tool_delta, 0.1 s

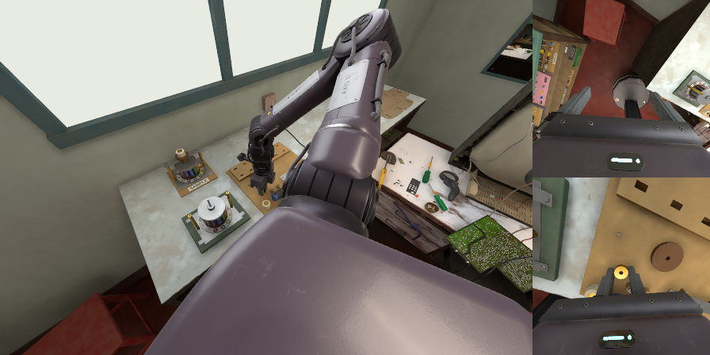R -12 591 422, 0 100 0, 40 0 92, 25. L -474 277 -42, 0 100 0, 45 0 89, 110. Base. Head -63 50. Camera 612, 0 77 64, 100 0 0

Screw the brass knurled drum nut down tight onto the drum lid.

R501500497500500500493 L500500500500500500500 B500500500 E500500
